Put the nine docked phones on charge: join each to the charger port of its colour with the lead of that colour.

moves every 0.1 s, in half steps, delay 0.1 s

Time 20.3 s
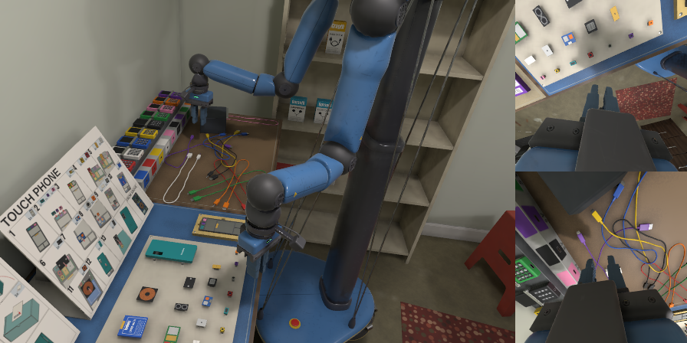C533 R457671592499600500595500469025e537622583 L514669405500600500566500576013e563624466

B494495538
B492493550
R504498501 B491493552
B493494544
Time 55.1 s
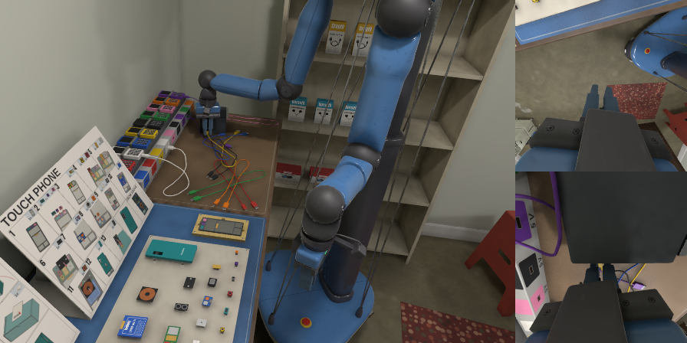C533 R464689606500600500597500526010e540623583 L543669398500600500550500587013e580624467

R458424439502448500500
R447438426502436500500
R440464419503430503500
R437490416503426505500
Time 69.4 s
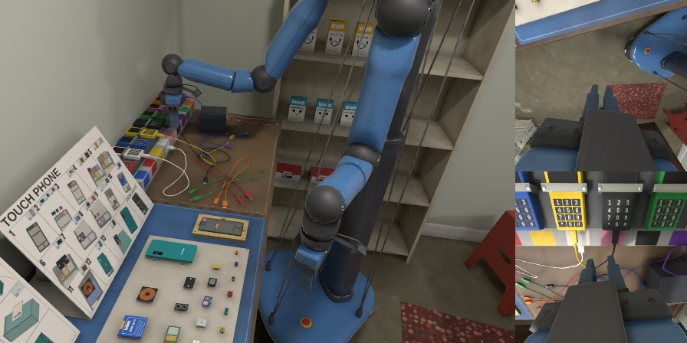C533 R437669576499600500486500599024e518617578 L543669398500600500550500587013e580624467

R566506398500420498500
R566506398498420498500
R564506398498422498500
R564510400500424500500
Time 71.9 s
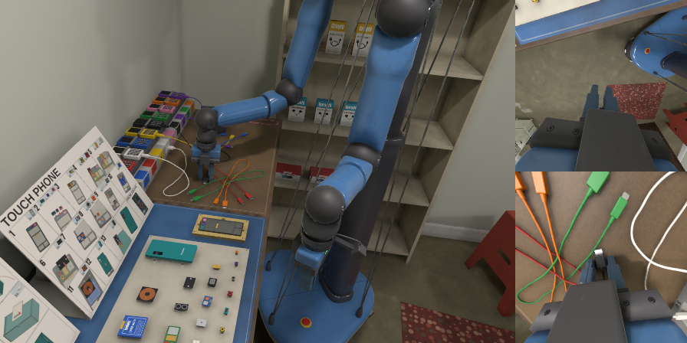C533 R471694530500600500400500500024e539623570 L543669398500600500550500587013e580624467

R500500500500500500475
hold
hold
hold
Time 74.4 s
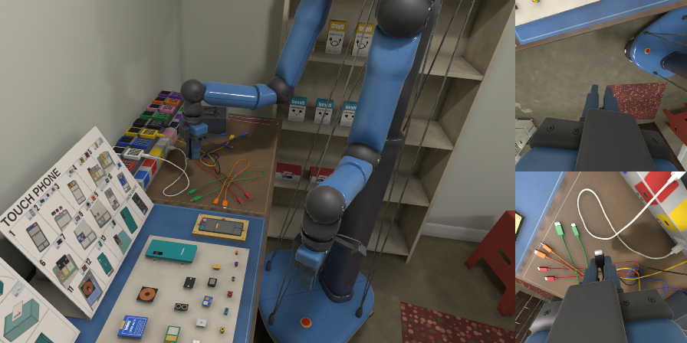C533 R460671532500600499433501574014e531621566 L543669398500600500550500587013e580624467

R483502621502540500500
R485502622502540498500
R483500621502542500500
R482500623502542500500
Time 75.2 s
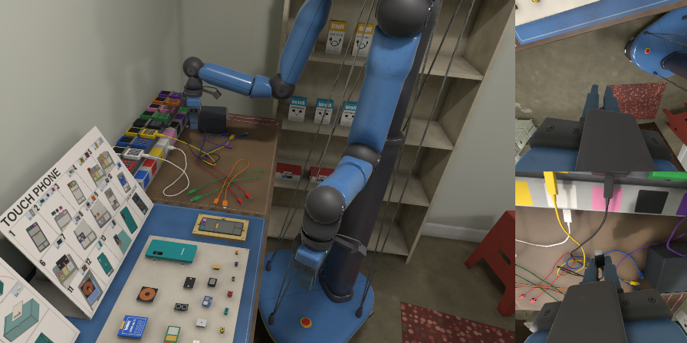C533 R453671586500600499491501600014e533622580 L543669398500600500550500587013e580624467

R482536596502532500500
R480556559502520500500
R475566521
R470552504
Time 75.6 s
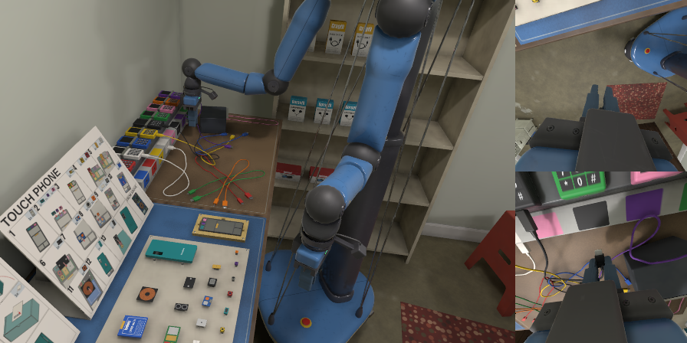C533 R449681603501600500512500599014e527620585 L543669398500600500550500587013e580624467

R473530500
R482512500500500502500
R492504500
hold
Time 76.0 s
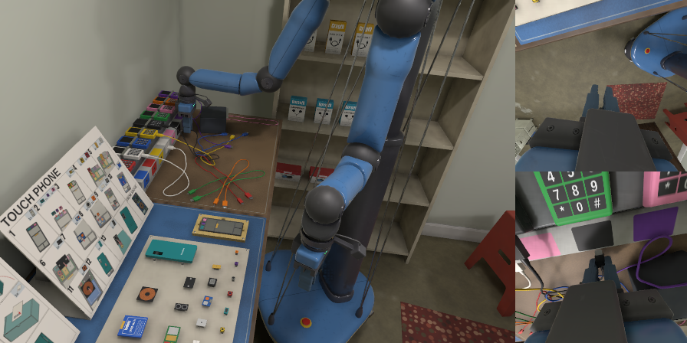C533 R444687603500600500512500599014e522618586 L543669398500600500550500587013e580624467

hold
hold
hold
R494500501
R490500500
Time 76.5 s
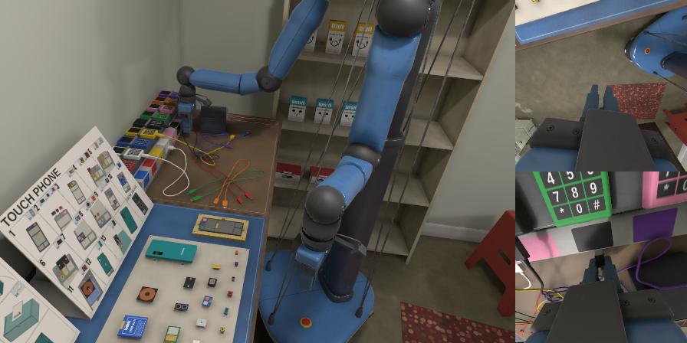C533 R444687603500600500512500599014e522618586 L543669398500600500550500587013e580624467

R487500501
R487500501
R487500501
R485502503
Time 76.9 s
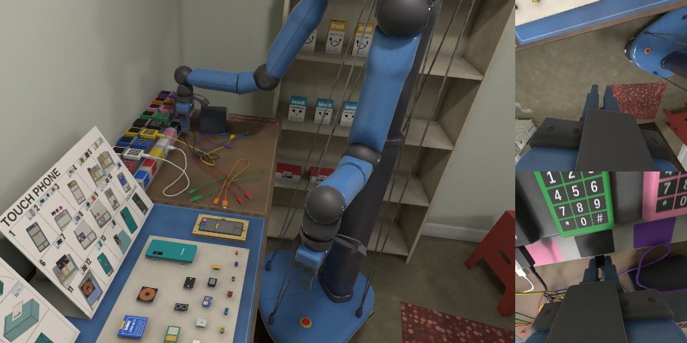C533 R442687603500600500512500599014e519617587 L543669398500600500550500587013e580624467

R479502503
R475502502501500504500
R472502504
R472500504
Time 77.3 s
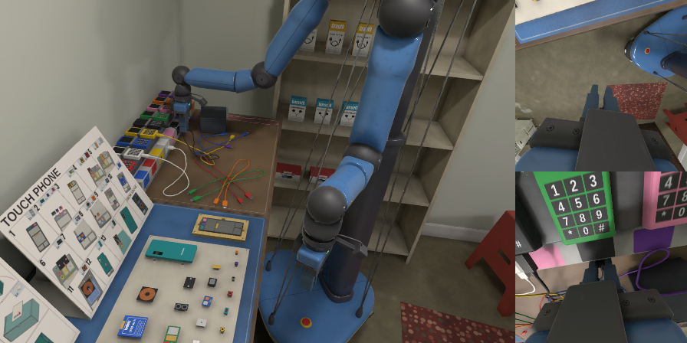C533 R440687604500600500512500599014e516616587 L543669398500600500550500587013e580624467

R472500504501500506500
R474502504
R483500502501498504500
R493500503500498502500
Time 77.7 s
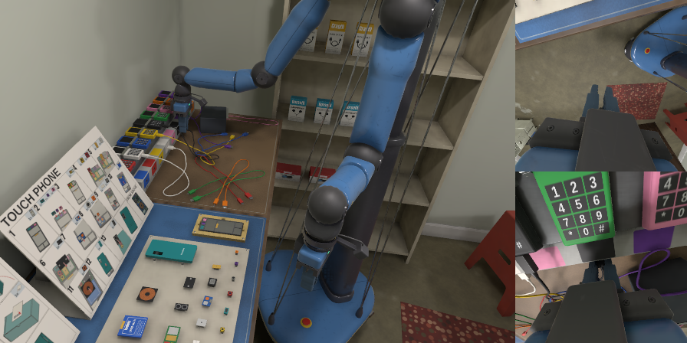C533 R440687604500600500512500599014e516615587 L544669398500600500550500587013e580624467

R498500500
R502500500500500500500
hold
hold
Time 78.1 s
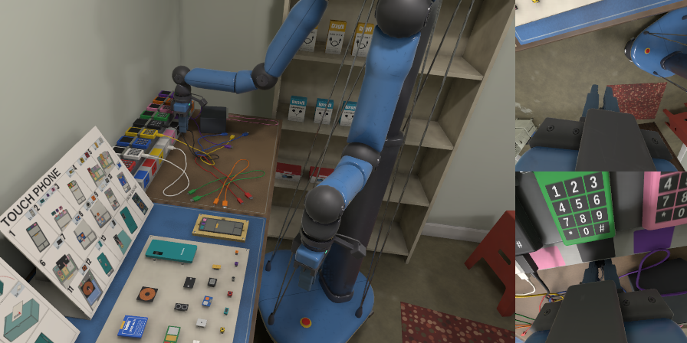C533 R440687604500600500512500599014e517616587 L543669398500600500550500587013e580624467

R502500498
hold
R504500499
hold
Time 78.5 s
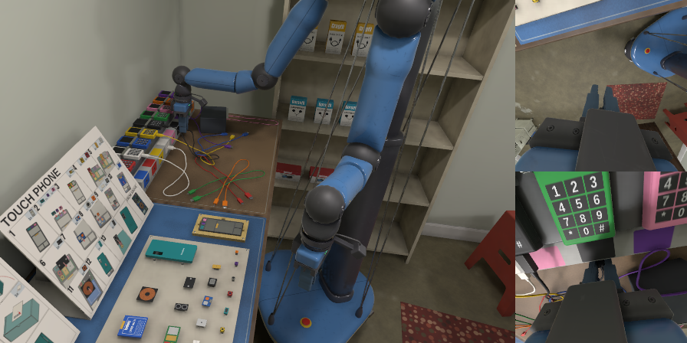C533 R440687604500600500512500599014e517616587 L543669398500600500550500587013e580624467

hold
R504500499500500500510
hold
hold
hold
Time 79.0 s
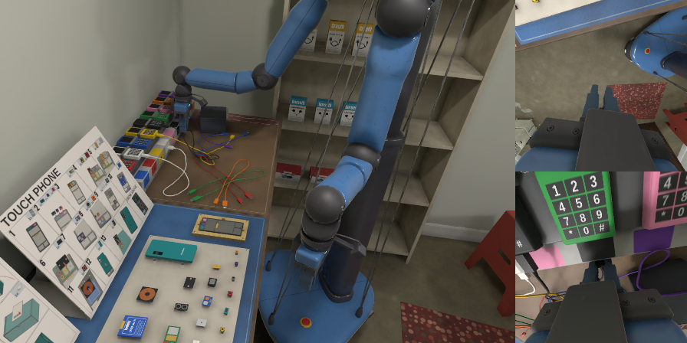C533 R440687604499600500512500599015e518617587 L543669398500600500550500587013e580624467

hold
hold
R510496500
R527486498
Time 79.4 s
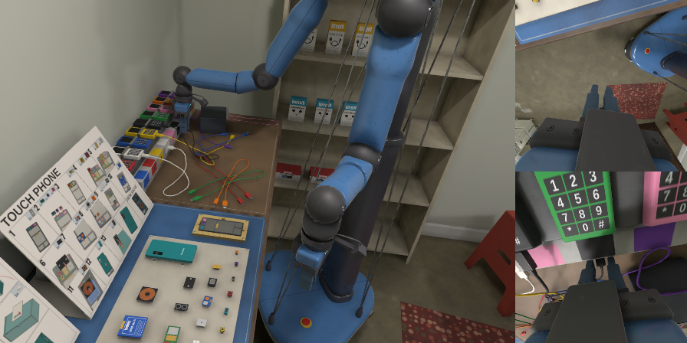C533 R441687603500600500511500599024e518617587 L543669398500600500550500587013e580624467

R540464495
R544434496
R552430506500520500500
R562448524500554498500
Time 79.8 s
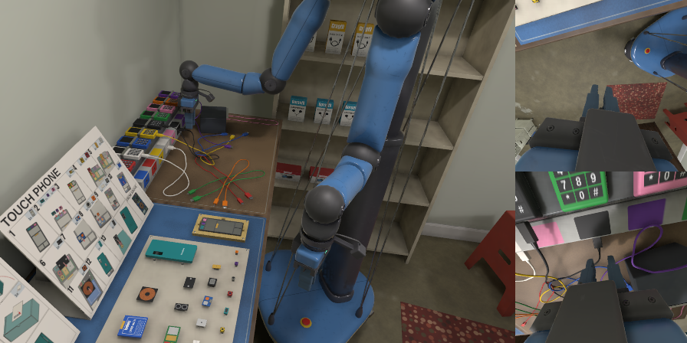C533 R448679603499600500511500599024e526620585 L543669398500600500550500587013e580624467

R570470536500580498500
R574488544498594500500
R578500544498598500500
R580502545500596498500
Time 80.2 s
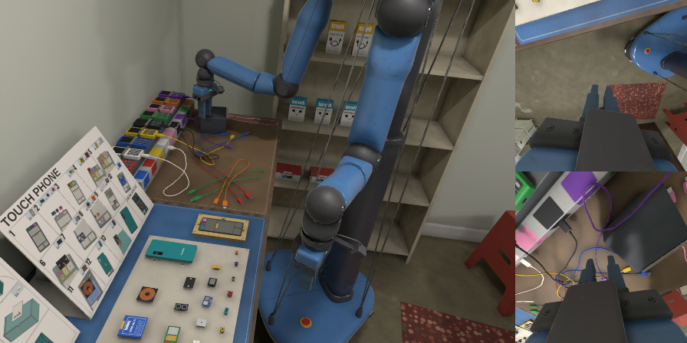C533 R463671610499600500562500579024e538623584 L543669398500600500550500587013e580624467

R582500545500596498500
R581500543500598500500
R579500542500596500500
R579500542500594498500
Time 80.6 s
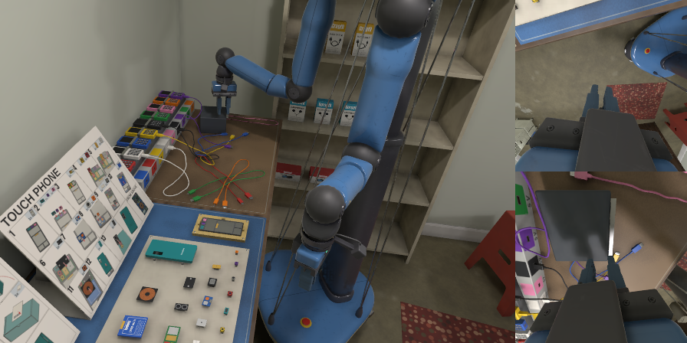C533 R481671620499600499599501515024e550624581 L543669398500600500550500587013e580624467

R573500539500588498500
R562500535500576498500
R545500527500556498500
R529500517502536498500
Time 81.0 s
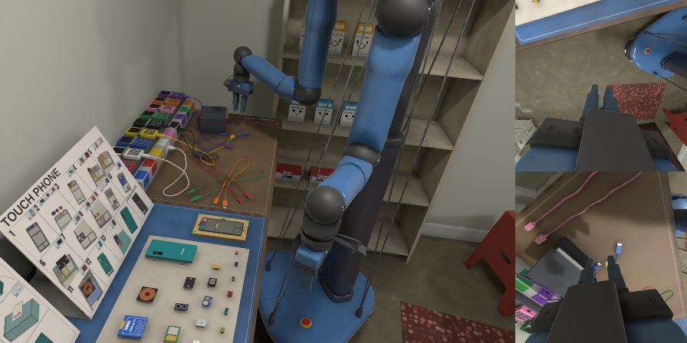C533 R497671628499600499587500450024e557625577 L543669398500600500550500587013e580624467

R516500510502520498500
R507500504500508500500
hold
hold
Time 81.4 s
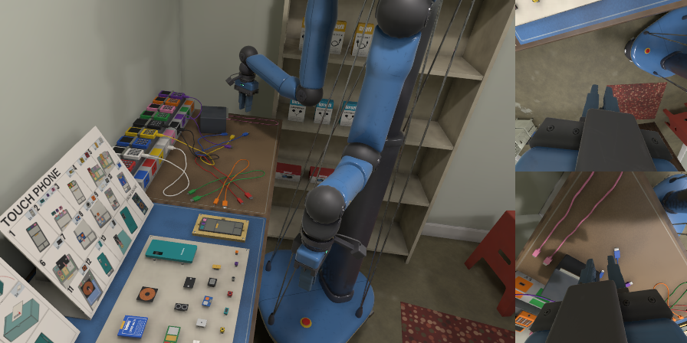C533 R502671631500600500576500435024e558624575 L543669398500600500550500587013e580624467

B500501500
B499508501
B499519501
B498526502
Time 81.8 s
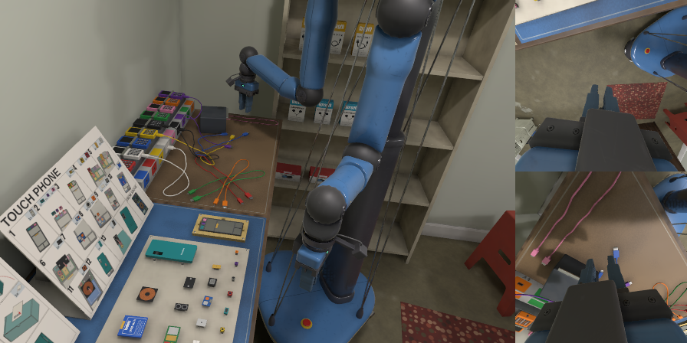C533 R502672629500600499576500435024e558624574 L544669396500600500550500587013e580624466

B498526502
B499517501
hold
hold
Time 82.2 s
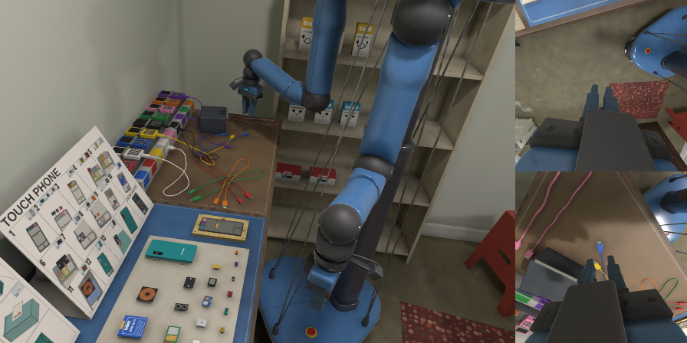C533 R506670617499600501577501436024e562624564 L548670385500600501549499587013e584624456

hold
hold
hold
hold
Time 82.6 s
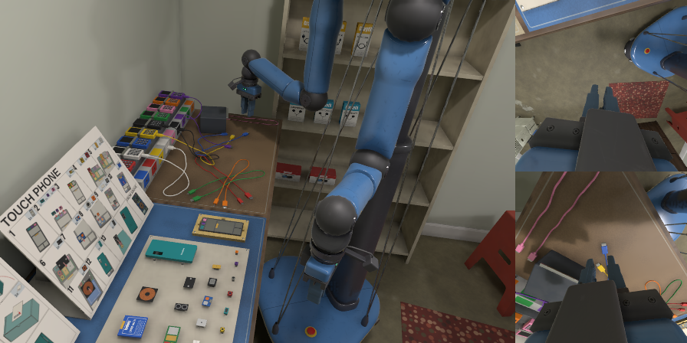C533 R504672622500600499577500436024e561624565 L547669389500600499549500587013e584624457

hold
hold
hold
hold
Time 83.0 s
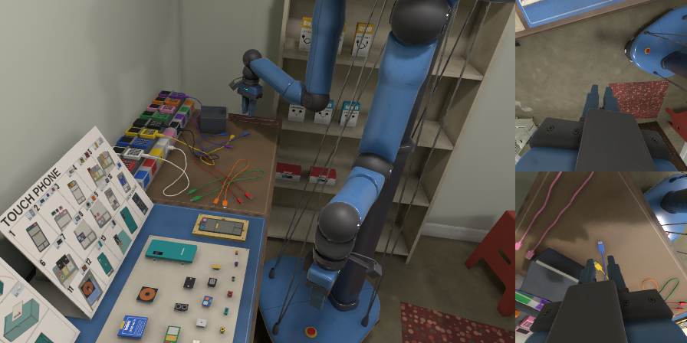C533 R505671619500600500577500436024e561624565 L548670386500600500549500587013e584624457

R499500504 L499496504
Re498510502 Le498510498
Re497520503 L501500496e499520496
Re495528503 Le497528495
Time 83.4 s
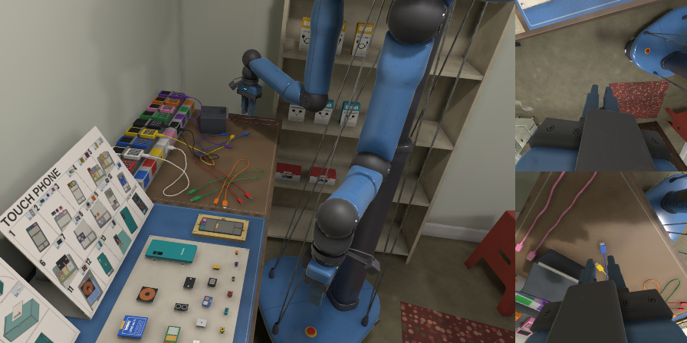C533 R505671620500600500577500436024e561625565 L547669387500600500549500587013e584625457

Re495532505 Le497530493
Re494534507 Le495532493
Re492532506 L500498502e495530493
R500500502e494526507 Le497524493
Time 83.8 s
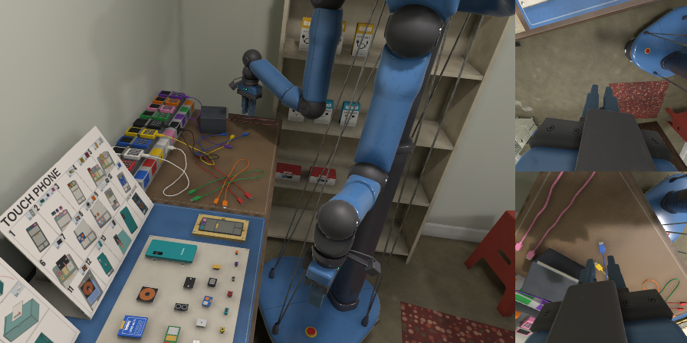C533 R505671620500600500577500436024e560632566 L547669387500600500549500587013e583632455

R500502500e495516503
L500502498
hold
hold
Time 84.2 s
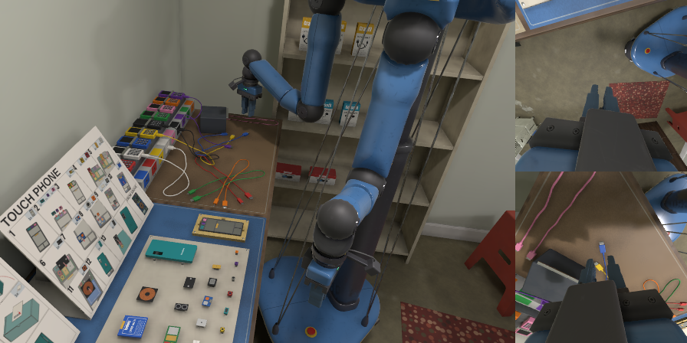C533 R505671620500600500577500436024e560636567 L547669387500600500549500587013e583635454

hold
R500522500
R502542500
R502544500
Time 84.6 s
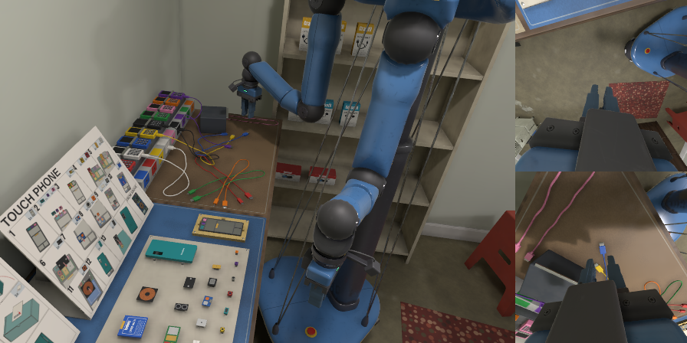C533 R505674620500600500577500436024e560636566 L547669387500600500549500587013e583635454

R500536500
R500524500
R500512500
hold
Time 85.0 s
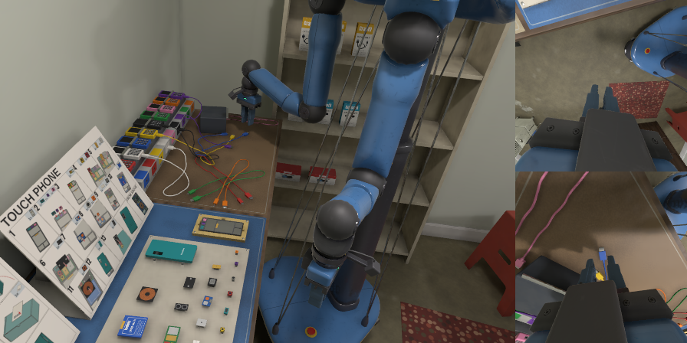C533 R505681620500600500577500436024e561636565 L547669387500600500549500587013e583635454

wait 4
R500500498
hold
hold
hold
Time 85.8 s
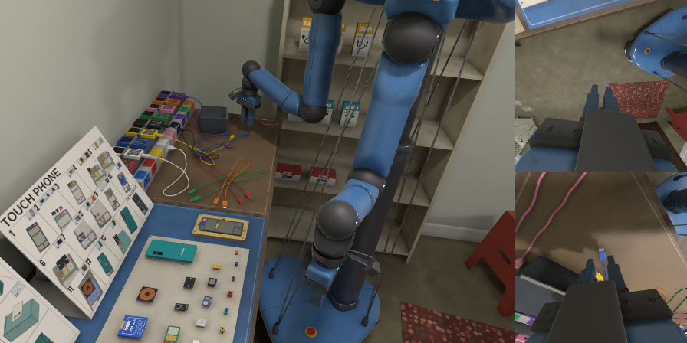C533 R505682620500600500577500436024e562636565 L547669387500600500549500587013e583635454

R495516493
R491534486500502500500
R489548483
R491550486500502500500
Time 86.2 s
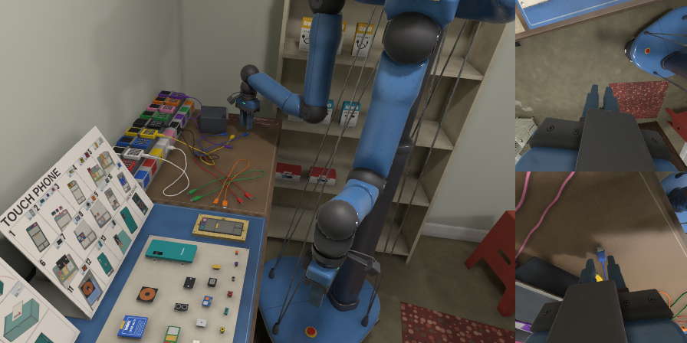C533 R504687618500600500576500435024e562636564 L547669387500600500549500587013e583635454

R496538491
R498522498500500500475
R500508500
R500502500
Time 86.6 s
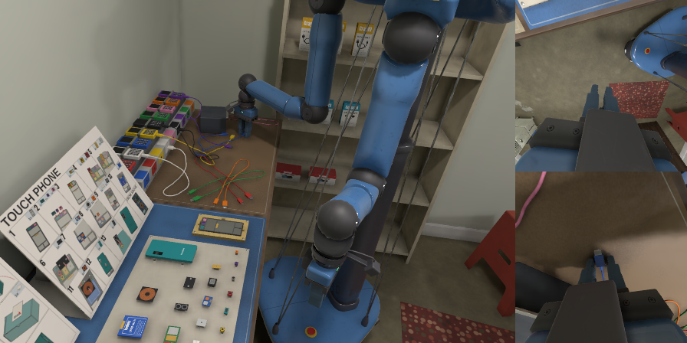C533 R503694616500600500576500435024e563636564 L547669387500600500549500587013e583635454

hold
R500496500
R498480498
R494460492500494500500
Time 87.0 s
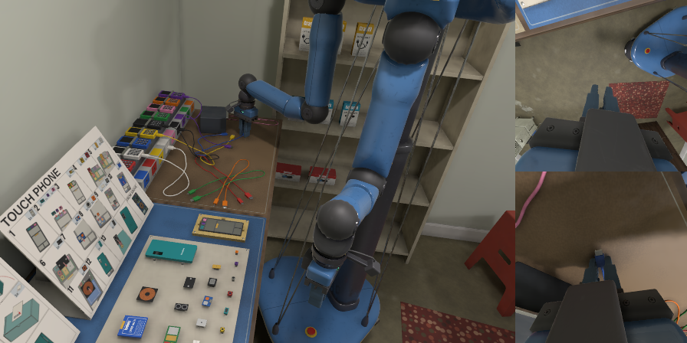C533 R503693616500600500576500435014e563636564 L547669387500600500549500587013e583635454

R481450473500472500500
R466448453500450500500
R451442434500432500500
R442438419498420500500
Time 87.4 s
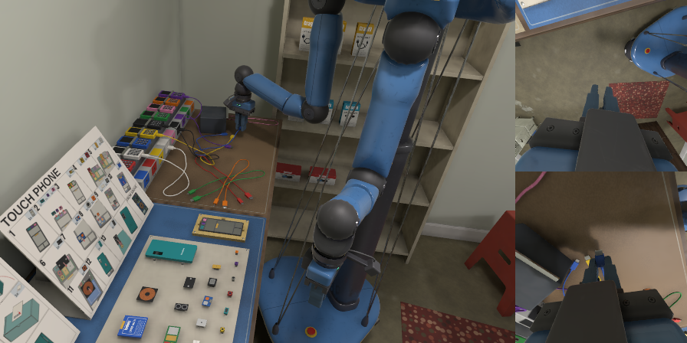C533 R497682608500600501591500458014e563636564 L547669387500600500549500587013e583635454

R445446410498414500500
R456456404498410500500
R472474397498410500500
R487492393498412500500
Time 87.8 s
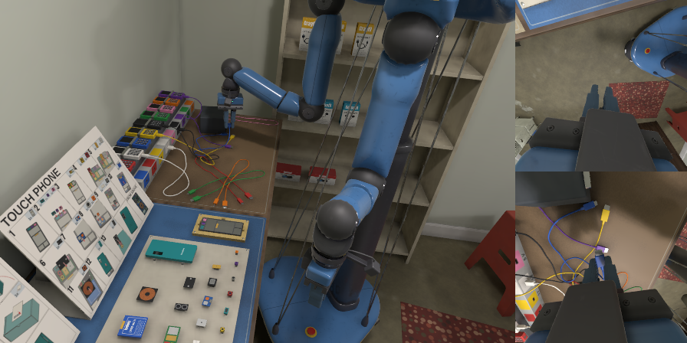C533 R486671588500600501597499523014e560636568 L547669387500600500549500587013e583635454

R494500392498414500500
R493500394498418500500
R489502393498422500500
R487502393498426500500
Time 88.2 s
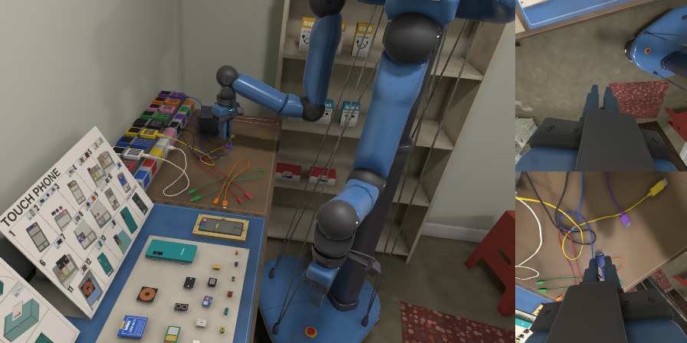C533 R484671564500600501564499577014e560636568 L547669387500600500549500587013e583635454

R487502393498428500500
R487500393498430500500
R487500393498430500500
R487500393498430500500
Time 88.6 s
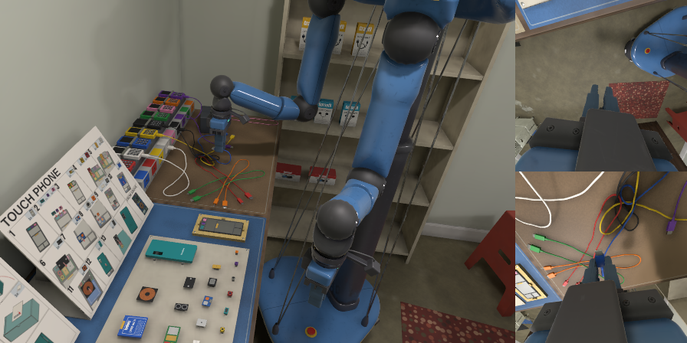C533 R481671540500600501514499599015e554636567 L547669387500600500549500587013e583635454

R487500395498432500500
R486500398498434500500
R488500407498444500500
R488500415498454500500
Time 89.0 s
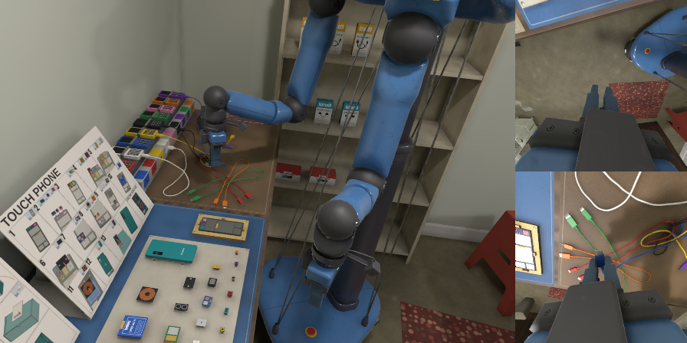C533 R479671517500600501463499593015e544634560 L547669387500600500549500587013e583635454

R490500420498458500500
R491500424498462500500
R490500426500464500500
R492498428500466500500
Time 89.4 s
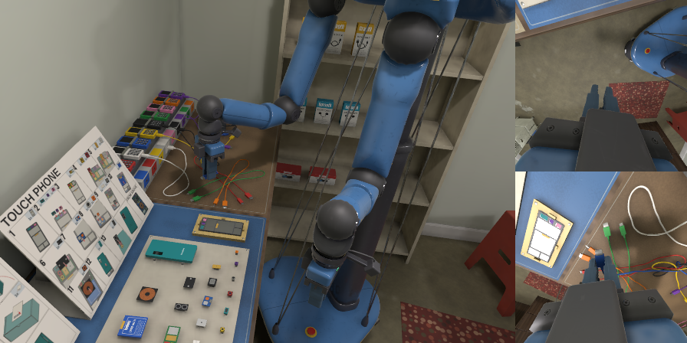C533 R476671500500600500436500577015e536632551 L547669387500600500549500587013e583635454

R492498443498472500500
R494500462498482500500
R498500481498490502500
hold
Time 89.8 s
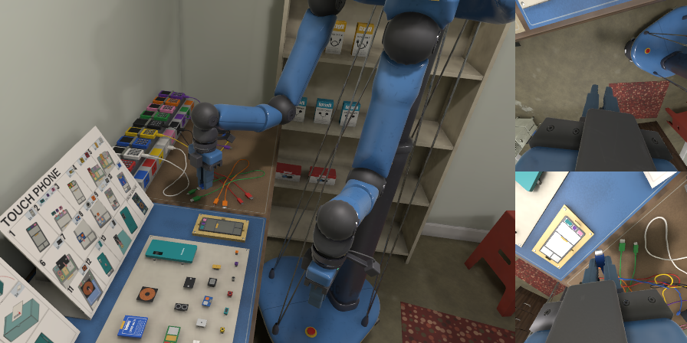C533 R475671488501600500423500564015e531628543 L547670387500600500549500587013e583635454

R502498502500500500500
hold
hold
hold
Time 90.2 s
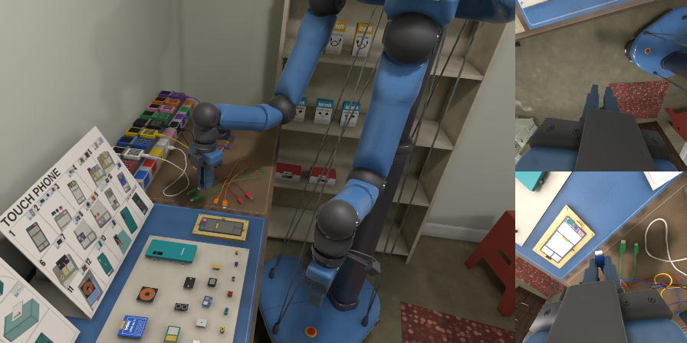C533 R475671488500600500422500563015e531628543 L547669387500600500549500587013e583635454

hold
hold
hold
hold
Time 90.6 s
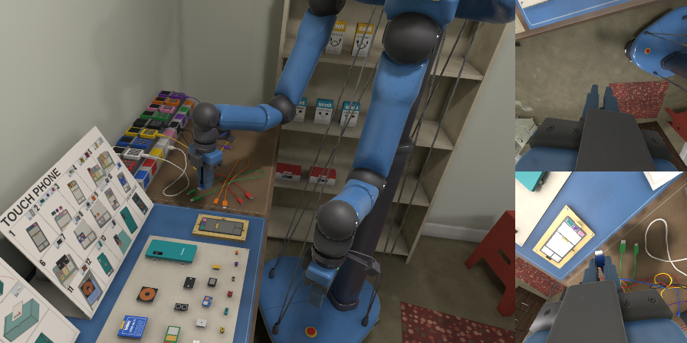C533 R475671488500600500422500563015e531628543 L547669387500600500549500587013e583635454

R500500500
hold
hold
hold
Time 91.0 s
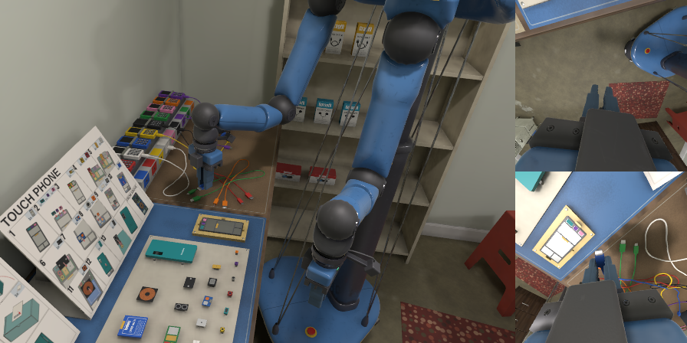C533 R475671488500600500422500563015e531628543 L547669387500600500549500587013e583635454

hold
hold
hold
hold
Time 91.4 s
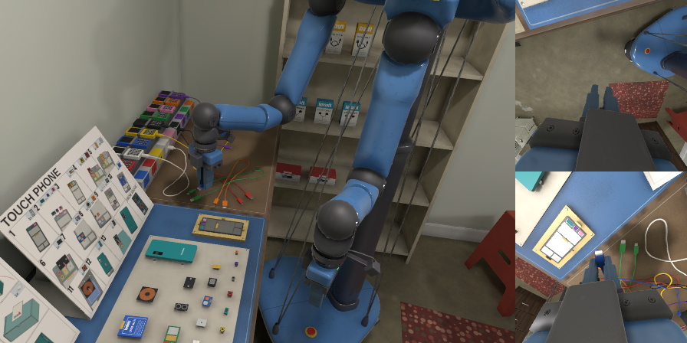C533 R475671488500600500422500563014e531628543 L547669387500600500549500587013e583635454

hold
hold
hold
hold
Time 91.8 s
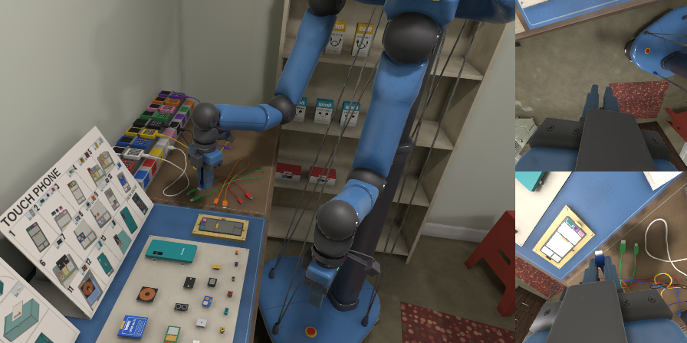C533 R475671488500600500422500563014e531628543 L547669387500600500549500587013e583635454

hold
hold
hold
hold
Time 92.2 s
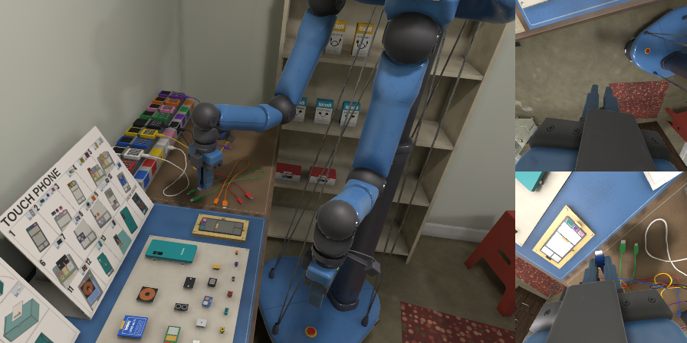C533 R475671488500600500422500563014e531628543 L547669387500600500549500587013e583635454

hold
hold
hold
hold
